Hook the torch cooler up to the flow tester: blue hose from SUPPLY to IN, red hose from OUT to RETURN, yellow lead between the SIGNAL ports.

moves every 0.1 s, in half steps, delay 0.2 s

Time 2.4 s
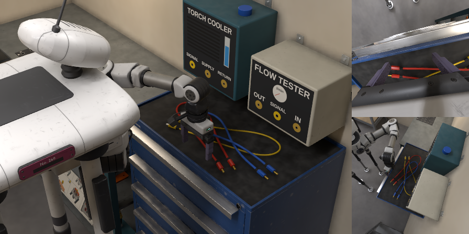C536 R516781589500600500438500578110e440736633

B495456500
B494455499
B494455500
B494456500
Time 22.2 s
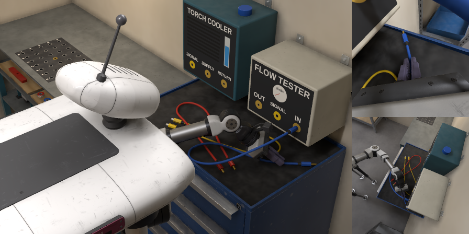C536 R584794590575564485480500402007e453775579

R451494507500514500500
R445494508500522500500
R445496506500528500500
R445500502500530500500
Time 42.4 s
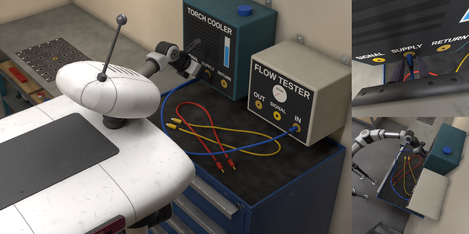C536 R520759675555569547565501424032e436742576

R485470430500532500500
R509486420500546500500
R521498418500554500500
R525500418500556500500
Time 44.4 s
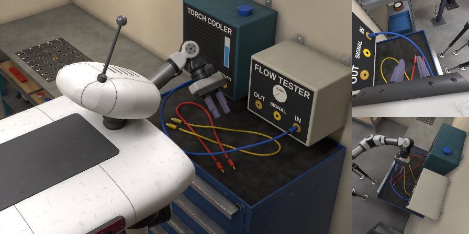C536 R534752600544568441419501441032e446748581

R502502498498502500500
hold
hold
hold
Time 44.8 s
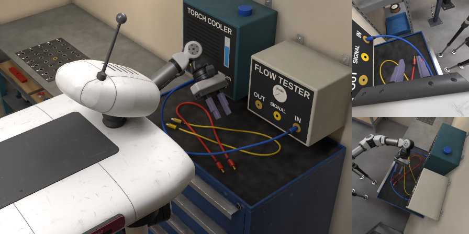C536 R535753599542568440418500443032e446748581

hold
R490506501
R482514502
R482538502502498502500
R486564502
R492586501e481544490
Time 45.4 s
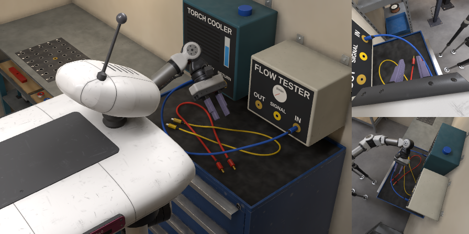C536 R532755600542568440418500443032e444751580

R496596502e483550488
R500600500e489554489
R504594498500500500504e495552489
R517576490e501542492
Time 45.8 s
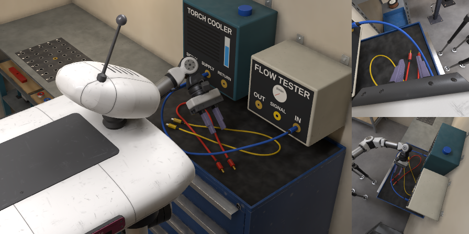C536 R531773600542569441419500442032e441761578

R530552481e508532497
R530530479500500500500e510516501
R524514484
R513502493
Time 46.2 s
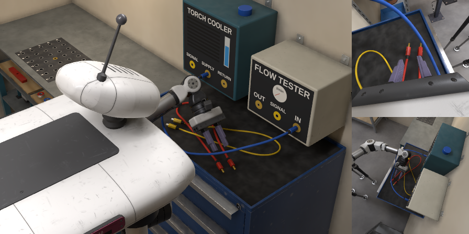C536 R535787597542569440418500442036e442768577

R506500497
hold
hold
R500500500
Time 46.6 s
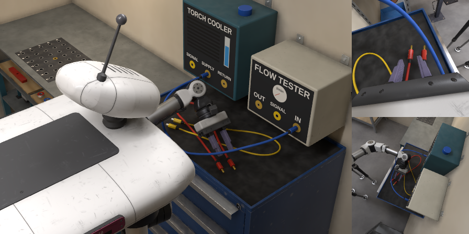C536 R538788595542569440418500442036e443768577

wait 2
R507504493
R512508483
R517518476
R519524474500500498500
R516526478
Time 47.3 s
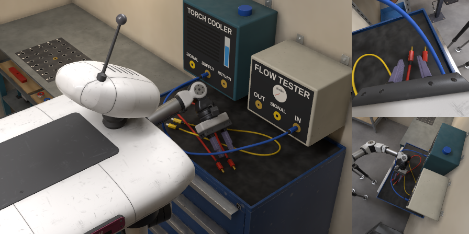C536 R539789593542569440418500442036e443769577

R512522485
R505512492
hold
hold
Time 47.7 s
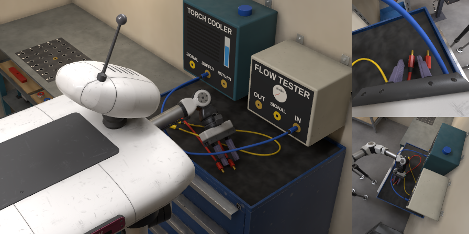C536 R542794589542568441418500442036e443773576

R500500500500500500464
hold
hold
hold
hold
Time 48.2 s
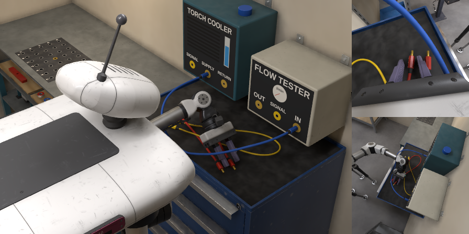C536 R542794589542568441418501442020e443773576

hold
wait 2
R493494509
R486488523
R471474541
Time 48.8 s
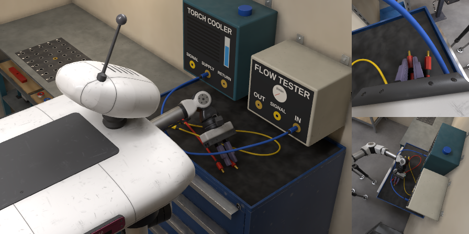C536 R542794589542568440418500442014e443772576

R460464558
R452452569500496500500
R452442569500490500500
R465430548500474502500
